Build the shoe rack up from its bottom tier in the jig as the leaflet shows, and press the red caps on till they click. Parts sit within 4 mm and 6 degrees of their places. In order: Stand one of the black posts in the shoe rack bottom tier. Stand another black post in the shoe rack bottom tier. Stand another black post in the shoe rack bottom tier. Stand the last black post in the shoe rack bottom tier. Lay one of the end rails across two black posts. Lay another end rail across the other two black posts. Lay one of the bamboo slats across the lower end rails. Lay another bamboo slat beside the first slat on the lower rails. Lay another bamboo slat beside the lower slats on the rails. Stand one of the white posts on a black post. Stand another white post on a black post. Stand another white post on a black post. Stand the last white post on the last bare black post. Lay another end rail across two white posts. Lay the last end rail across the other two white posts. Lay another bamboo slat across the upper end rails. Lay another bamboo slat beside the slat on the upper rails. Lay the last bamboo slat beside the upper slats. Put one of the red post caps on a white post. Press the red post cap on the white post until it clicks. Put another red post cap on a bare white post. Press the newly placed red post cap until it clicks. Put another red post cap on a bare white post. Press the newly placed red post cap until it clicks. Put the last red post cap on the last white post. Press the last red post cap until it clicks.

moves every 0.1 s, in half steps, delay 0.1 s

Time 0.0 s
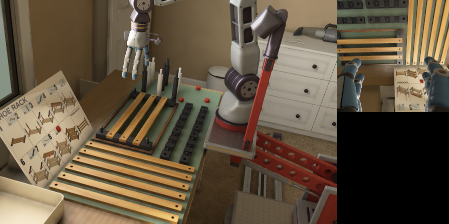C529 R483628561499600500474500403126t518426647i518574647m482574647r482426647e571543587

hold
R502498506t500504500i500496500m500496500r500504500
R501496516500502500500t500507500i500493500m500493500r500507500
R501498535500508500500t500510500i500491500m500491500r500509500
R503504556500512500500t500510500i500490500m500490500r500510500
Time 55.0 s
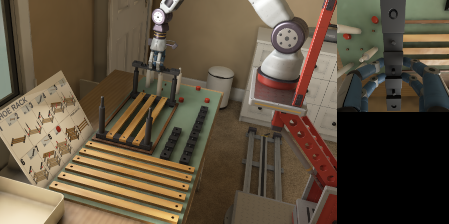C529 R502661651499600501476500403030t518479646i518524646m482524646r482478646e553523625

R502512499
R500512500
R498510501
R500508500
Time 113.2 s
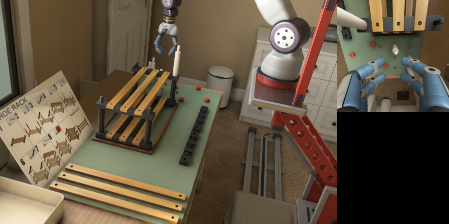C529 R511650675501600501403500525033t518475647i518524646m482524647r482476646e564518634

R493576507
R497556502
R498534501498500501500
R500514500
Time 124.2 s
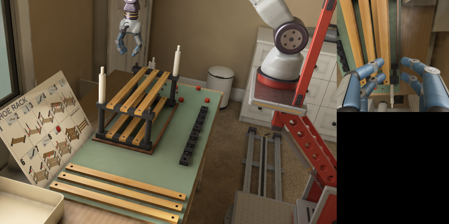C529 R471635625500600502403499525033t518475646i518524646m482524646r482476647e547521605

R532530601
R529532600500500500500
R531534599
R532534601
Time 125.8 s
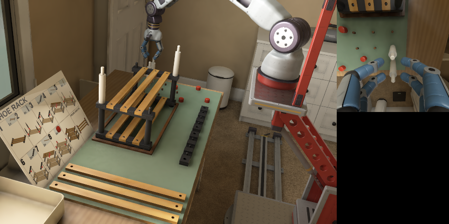C529 R494665699500600501403500525033t518475646i518524646m482524646r482476647e552548649

hold
hold
R502508499
R502518499
R502536499
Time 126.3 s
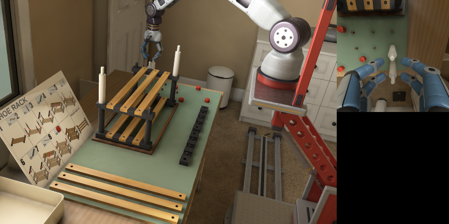C529 R494666699500600501403500525033t518475646i518524646m482524646r482476647e552549649

R500550500501500502500
R500558500
R500554500i500499500m500499500r500502500
R500540500t500504500i500495500m500496500r500505500
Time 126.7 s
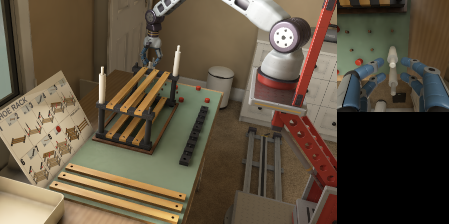C529 R494676699500600501403499525033t518475646i518524646m482524646r482476647e551555651

R500524500t500507500i500492500m500492500r500505500
R500510500t500510500i500495500m500496500r500505500
Rt500504500i500495500m500496500r500505500
Rt500499500i500498499m500499500r500501499
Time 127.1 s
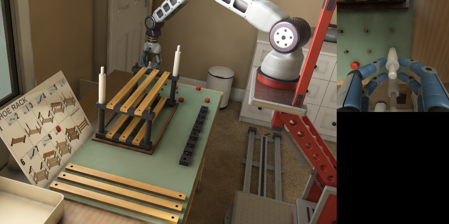C529 R494682699499600501403499525022t518481646i518519647m482518646r482481647e550559651

Rt500505498i500488496m500490497r500510496
Rt500514494i500479491m500481492r500518492
Rt500519492i500474488m500477489r500523489
Rm500485492r500515492
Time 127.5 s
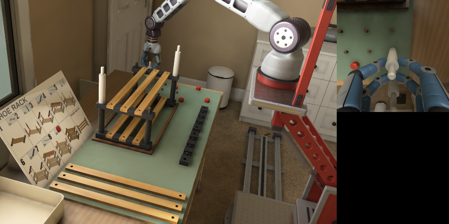C529 R494682699499600501403499525019t518482646i518517646m482508643r482492643e550559651

Rt500519493i500475489m500487494r500514494
R500498500r500513494
R500490500
R500478500
R499456498
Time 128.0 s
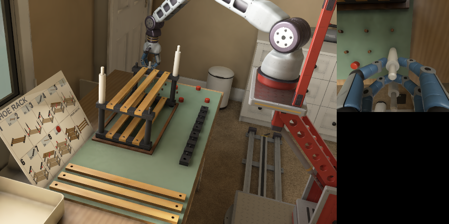C529 R494681699500600501403499525018t519483646i518517646m482506642r482495642e550558651

R496438493
R490426480
R484422465
R481418455
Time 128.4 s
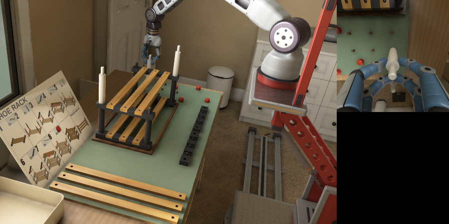C529 R493669697499600501403499525018t519483646i518517646m482506642r482495642e551549649

R479420449
R476420444
R475420442
R474420441
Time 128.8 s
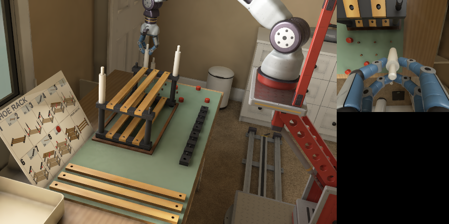C529 R488652686499600502403499525018t519483646i518517646m482506642r482495642e552536640

R474422441
R474422438
R474426438
R476440444
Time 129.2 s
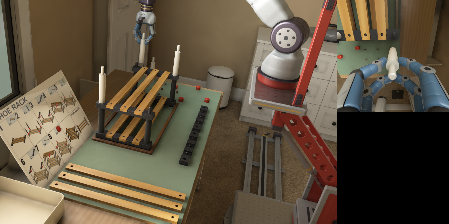C529 R483635673499600502403499525018t519483646i518517646m482506642r482495642e554526630

R480458454
R486484467
R490508478
R495524489
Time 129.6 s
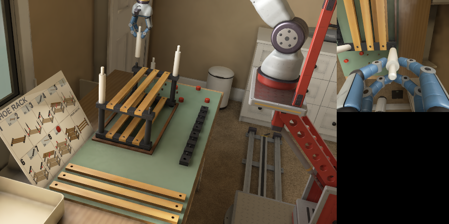C529 R479625663499600502403499525018t519483646i518517646m482506642r482495642e554521623

R498522497
R501514502
hold
hold
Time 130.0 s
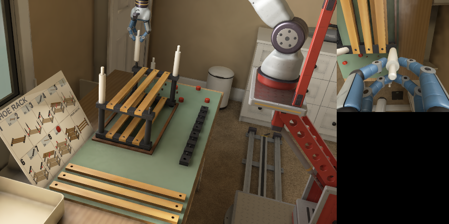C529 R478630662499600501403499525018t519483646i518517646m482506642r482495642e553523623

hold
R500502500
R501506497501500497500
R501510497
R500510500
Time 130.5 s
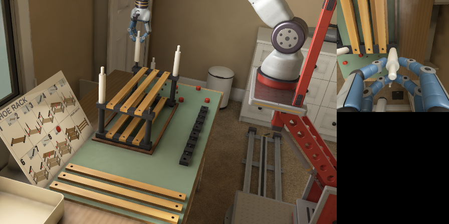C529 R478631661500600502403500525018t519483646i518517646m482506642r482495642e552523623

R500510500
R500512500
R500512500
R500510500
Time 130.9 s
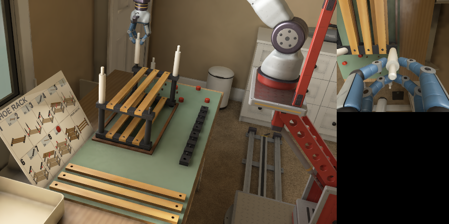C529 R478633661501600502403500525018t519483646i518517646m482506642r482495642e551524624

R500510500
R500510500
R500510500
R500510500
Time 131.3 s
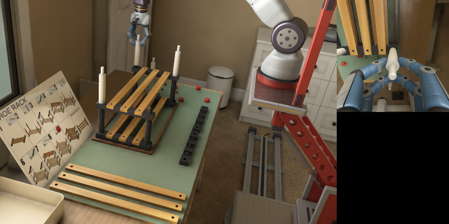C529 R478635661501600502403500525018t519483646i518517646m482506642r482495642e551525624

R500510500
R500510500
R500510500
R500512500
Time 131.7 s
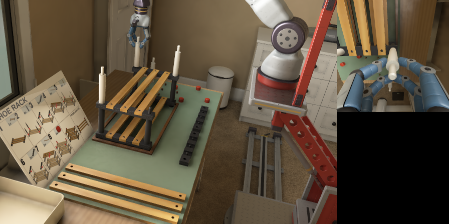C529 R478637661501600502403500525018t519483646i518517646m482506642r482495642e550526624

R500508500
R500504500
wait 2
R500500500t500509496i500486495m500493497r500507497
R500498500t500499500i500499500m500499500r500501500
Ri500501500m500501500r500499500
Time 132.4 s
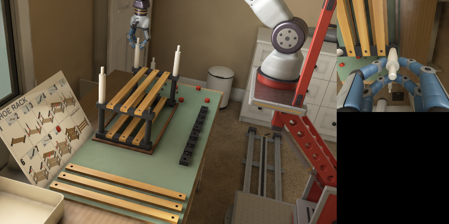C529 R478639661501600501403500525019t519482646i518517646m482506643r482494642e550527625

R500498500
R500496500t500500499i500501500m500501500
Rt500499500m500501500r500499500
R500490500t500495500i500504499m500505500r500495500
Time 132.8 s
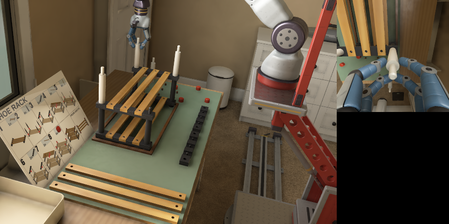C529 R478638661501600502403500525023t518481646i518519647m482508643r482493643e550527624

R500480500t500494500i500506500m500512502r500487502
R500456500i500505500m500513503r500486503
R500436500t500499500i500502500m500510503r500489503
R501428502m500506502r500494502
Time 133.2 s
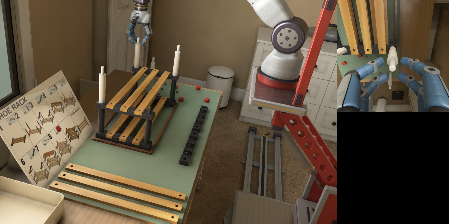C529 R478631661501600502403500525033t518475646i518524646m482519645r482481645e551524624

R503438508r500497501
R509464525m500502500
R515494542r500498500
R521524562m500501500
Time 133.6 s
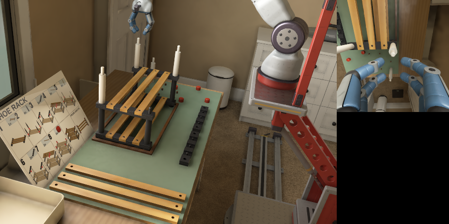C529 R480621665500600502403500525033t518476646i518524646m482523646r482477646e555520623

R527544575
R530558583
R532562582
R530566583
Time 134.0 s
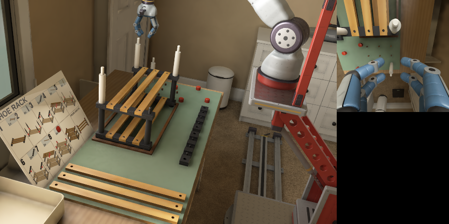C529 R485631681501600501403500525033t518476646i518524646m482524646r482475646e555525632

R532566582
R530568580
R529568579501500502500
R529570579
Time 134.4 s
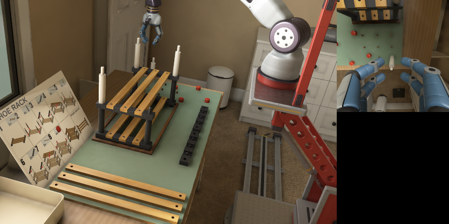C529 R492645699501600501403500525033t518476646i518524646m482524646r482475646e555536644

R528570577
R523566566
R517560549498500501500
R510546527
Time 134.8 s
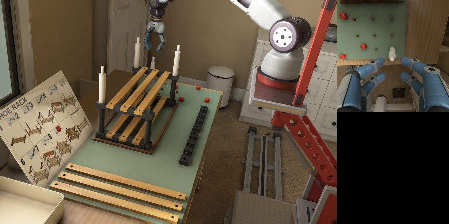C529 R497659714500600501403500525033t518476646i518524646m482524646r482475646e556550654

R504532509
R500514500503500501500
R500506500
hold
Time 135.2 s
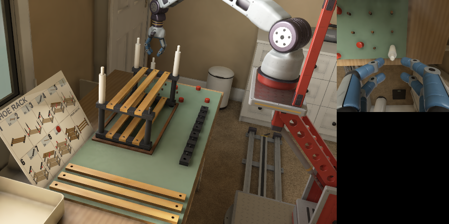C529 R498665716500600501403500525033t518476646i518524646m482524646r482475646e556556657

R500500500
R500502500
R500508500
R503518501
R503536501
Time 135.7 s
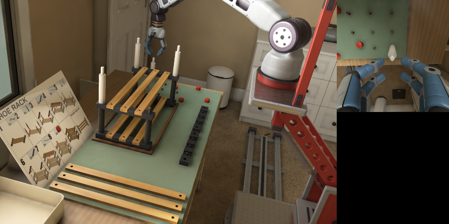C529 R498666716500600501403500525033t518476646i518524646m482524646r482475646e556557657

R501552502
R500558500
R502554499t500501500i500499500m500498500r500501500
R500540500t500505500i500495500m500495500r500504500
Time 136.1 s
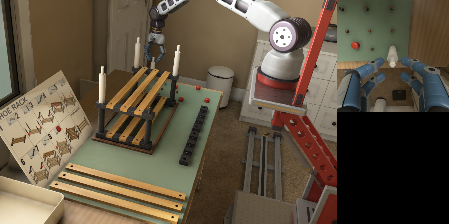C529 R499676716500600501403500525033t518476646i518524646m482524646r482475646e555563659

R498524501t500508500i500492500r500508500
R500512500t500505500i500496500m500495500r500510500
Ri500495500m500495500r500504500
Rt500499500i500501500m500495500r500504500
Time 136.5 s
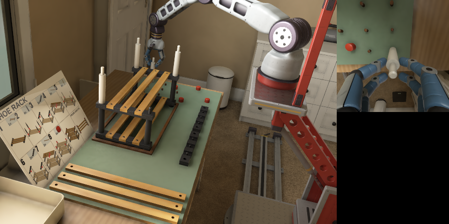C529 R498682716500600501403500525023t519481647i518520647m482519647r482482646e554568660

Rt500504498i500494498m500496498r500504498
Rt500512496i500484494m500487494r500514494
Rt500518493i500475490m500479490r500521490
Rt500518493i500474489m500481491r500519491
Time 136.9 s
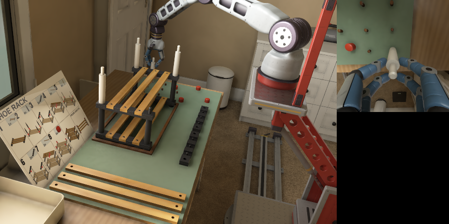C529 R498682716500600501403500525021t519482646i518519646m482512644r482489644e554568660

Rt500519492i500473488
R500498500t500513495i500482493m500495498r500506498
R500488500t500508497i500488496m500500501r500501500
R500474500r500501500
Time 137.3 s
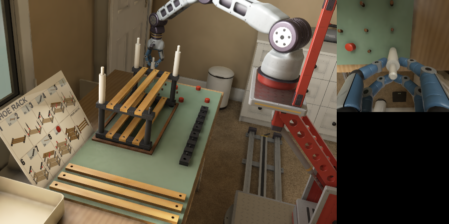C529 R499682716500600501403500525019t519483646i518518646m482506642r482495642e554568660

R501452497
R500434493t500509497m500498499
R499418484
R499416472
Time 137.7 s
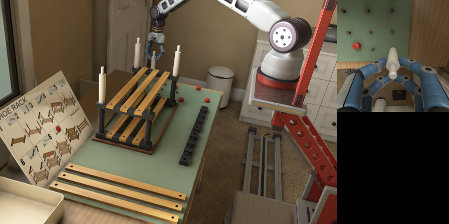C529 R499670715500600501403499525020t519483646i518518646m482507643r482494643e555560658

R500416452
R500418438
R501424423
R501434416t500511496i500485494m500496498r500504498
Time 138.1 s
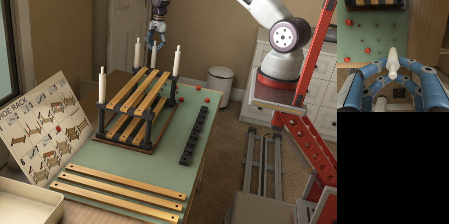C529 R499652704499600502403499525020t519482646i518518646m482507643r482494643e557542651

R501444406t500509497i500487496m500498499r500502499
R501450402
R501456399
R500460397
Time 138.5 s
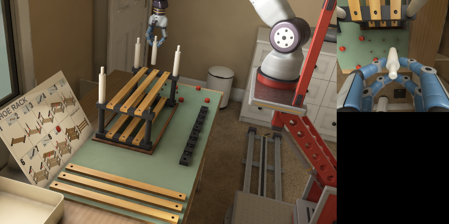C529 R499641684500600502403499525020t519483646i518518647m482507643r482494643e560525638

R499464396
R499468396
R500474393
R500476393
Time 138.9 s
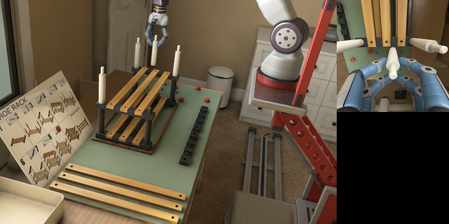C529 R499633661499600502403499525020t519483647i518518647m482507643r482494643e563513625

R500478393
R500480393
R500482390
R500484390
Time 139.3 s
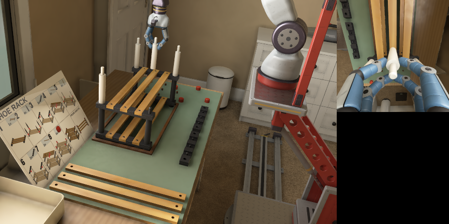C529 R499629638499600502403499525020t519483647i518518647m482507643r482494643e565506612

R499486391
R499486391
R500488390
R500490390
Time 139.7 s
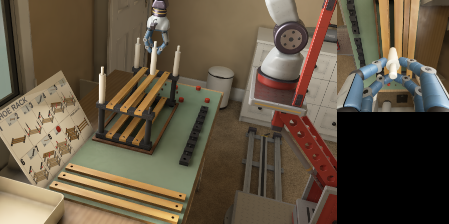C529 R499626614499600502403499525020t519483647i518518647m482507643r482494643e568501600

R500492390
R500492390
R500492390
R502494392
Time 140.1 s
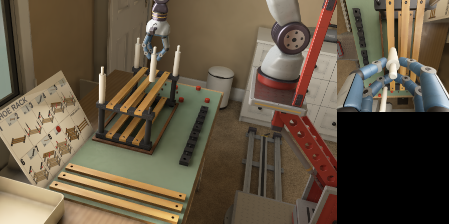C529 R499624590499600501403499525020t519483647i518518647m482507643r482494643e569499589

R502496392
R500498390
R502502392
R500506397
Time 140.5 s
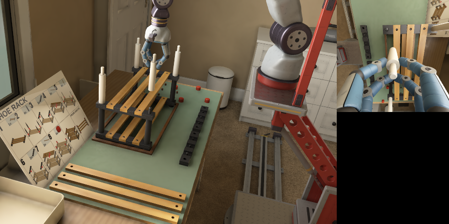C529 R500624567499600501403499525020t519483647i518518647m482507643r482494643e570499578

R501516416
R500524438
R502528466
R500526488
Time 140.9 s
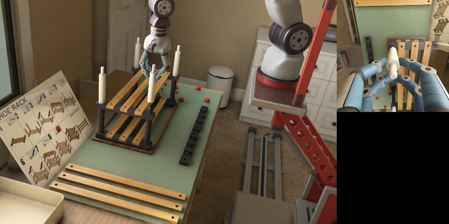C529 R500628550500600501403499525020t519483647i518518647m482507643r482494643e568501569

R500516500
hold
hold
hold
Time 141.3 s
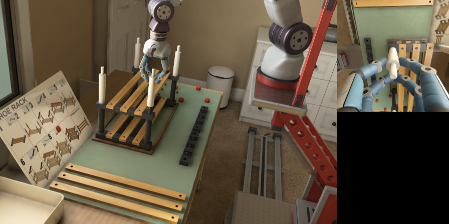C529 R500630550499600501403499525020t519483647i518518647m482507643r482494643e566503568

R503504501
R503508501
R502510499
R500510500
R500510500
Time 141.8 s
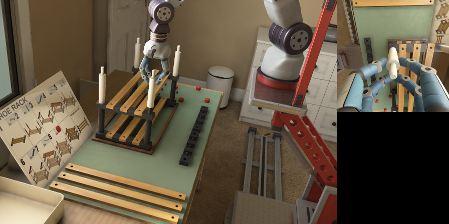C529 R500632550499600501403499525020t519483647i518518647m482507643r482494643e565503568

R501510502
R500510500
R500510500
R500510500
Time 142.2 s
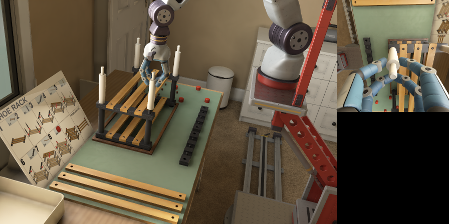C529 R500634550499600501403499525020t519483647i518518647m482507643r482494643e564504567

R500510500
R500510500
R500510500
R500510500
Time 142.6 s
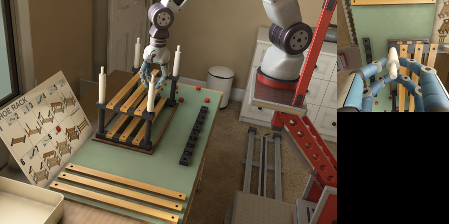C529 R500636550499600501403499525020t519483647i518518647m482507643r482494643e563505567

R500510500
R500510500
R500510500
hold
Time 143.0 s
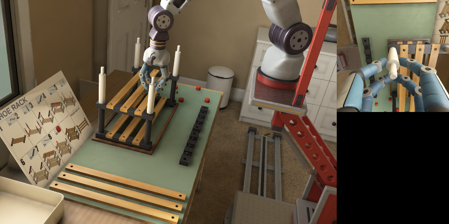C529 R500638550499600501403499525020t519483647i518518647m482507643r482494643e562506567

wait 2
Rt500507498i500490497m500499500r500501500
R500498500t500502499i500497499
Rt500499500i500501500m500501500r500499500
R500498500
